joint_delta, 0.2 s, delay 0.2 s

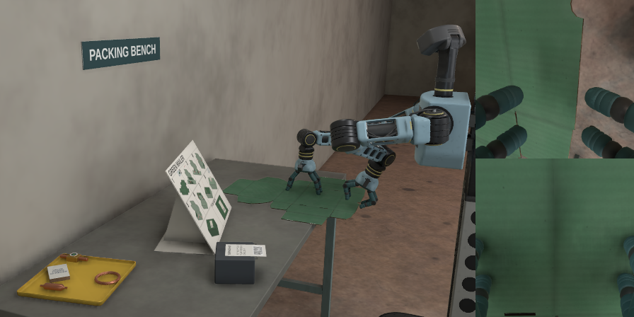R joints 54 11 -54 62 46 -94 39, 558 -97 795, 1 0 -100, 100 -1 1, 112, tips 18 -67 131, 19 66 131, -19 66 131, -19 -67 131. L joints 85 19 -120 130 43 -82 121, 328 38 809, 42 0 -91, -91 2 -42, 44, tips 19 29 114, 19 -31 116, -19 -30 115, -19 30 115. Torso joints 673. Base. Camera 64 2002 1493, 34 -90 -26, -93 -36 2

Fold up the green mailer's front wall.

R495494495479494522493500t500501501i500500500m500500500r500501501 L489475497485481489517496t500499499i500502497m500502497r500499497 B500500500
